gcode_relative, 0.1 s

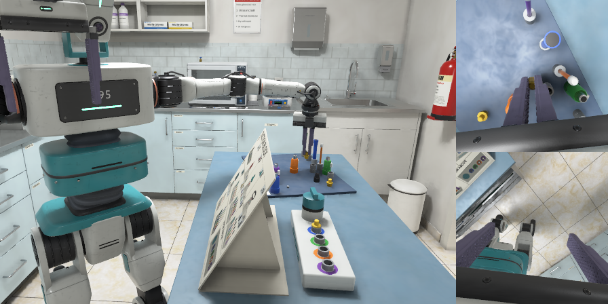R 345 -140 405, 0 0 -100, 0 -100 0, 128. L 177 814 89, -7 10 -99, 79 62 0, 11. Base. Camera 1002 -264 495, -75 59 -30, 62 79 1

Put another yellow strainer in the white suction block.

T2 G91 G1 X13.2 Y-15.7 Z8.9 A0.1 B-0.1 C1.3 S0.0
